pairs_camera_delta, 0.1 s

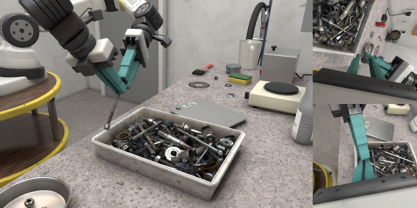R -97 -42 684, 43 57 70, 87 -6 -49, 6. L -86 -65 707, -24 82 -53, -16 -57 -81, 29. Camera 403, 0 -92 -40

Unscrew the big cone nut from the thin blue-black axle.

R: position x=+0 y=+0 z=+0 grip=-6 | L: position x=+0 y=+0 z=+0 rotation rx=+0.0 ry=-0.1 rz=+0.1 grip=-29
